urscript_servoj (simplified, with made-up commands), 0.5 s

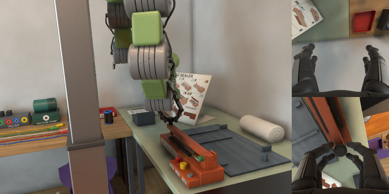R joints -63 -7 38 81 121 147 23, 262 155 127, 0 0 -100, -94 34 0, 31, tips 18 -23 147, 18 23 146, -18 23 147, -18 -24 147. L joints 80 22 60 39 130 135 43, 184 770 329, 5 25 -97, -99 12 -2, 126, tips 18 74 147, 18 -74 147, -18 -74 147, -18 74 147. Torso joints 822. Base. Camera -116 -852 472, 25 94 -22, 96 -27 -6
right: servoj([-1.0931, -0.1173, 0.6681, 1.4072, 2.1036, 2.5686, 0.4011])
right: rq_move(193)
right: set_thumb([0.018, -0.023, 0.147])
right: set_index([0.018, 0.023, 0.146])
right: set_middle([-0.018, 0.023, 0.147])
right: set_ring([-0.018, -0.024, 0.147])
left: servoj([1.3921, 0.3854, 1.0552, 0.6733, 2.2676, 2.3509, 0.7515])
left: rq_move(0)
left: set_thumb([0.018, 0.074, 0.147])
left: set_index([0.018, -0.074, 0.147])
left: set_middle([-0.018, -0.074, 0.147])
left: set_ring([-0.018, 0.074, 0.147])
set_torso([0.822])
set_base([0.000, 0.000, 0.0000])

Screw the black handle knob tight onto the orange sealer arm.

right: rq_move(232)
right: set_thumb([0.018, -0.014, 0.147])
right: set_index([0.018, 0.014, 0.146])
right: set_middle([-0.018, 0.014, 0.146])
right: set_ring([-0.018, -0.013, 0.146])
